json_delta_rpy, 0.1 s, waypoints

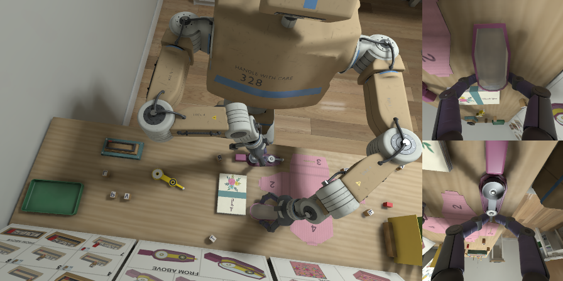R 284 30 861, -5 46 -89, -100 -9 0, 10, tips 0 -15 145, 0 12 145. L 481 39 821, 0 -41 -91, 100 1 -1, 49, tips 0 33 145, 0 -33 146. Base. Camera 597 -161 1693, -38 -1 -92, -11 99 4

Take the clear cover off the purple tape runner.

{"right": {"position": {"x": -0.5, "y": 0.0, "z": -0.6}, "rotation": {"roll": -0.3, "pitch": -0.1, "yaw": 0.0}, "grip": 0.17, "thumb": {"thumb_x": 0.0, "thumb_y": -4.5, "thumb_z": 1.5}, "index": {"index_x": 0.0, "index_y": 6.8, "index_z": 2.3}}, "left": {"position": {"x": 0.4, "y": 0.3, "z": 0.0}, "rotation": {"roll": 0.1, "pitch": -0.1, "yaw": 0.1}, "grip": 0.28, "thumb": {"thumb_x": 0.0, "thumb_y": -29.5, "thumb_z": -10.0}, "index": {"index_x": 0.0, "index_y": 44.5, "index_z": -18.6}}, "base": {"forward": 0.7, "left": -0.3, "turn_left": 0.0}}
